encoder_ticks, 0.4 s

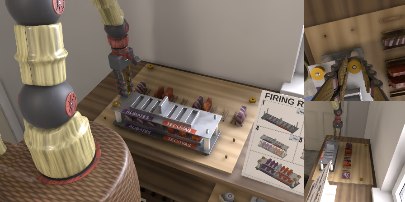R joints -13 18 41 95 0 25 -65, 520 113 131, 0 0 -100, 98 -21 0, 27. Torso joints 324. Base. Camera -388 -516 956, 67 38 -63, 44 -90 -8
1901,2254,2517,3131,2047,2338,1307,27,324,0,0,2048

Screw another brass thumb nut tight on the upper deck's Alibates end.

1902,2254,2518,3131,2050,2340,1897,0,324,0,0,2048
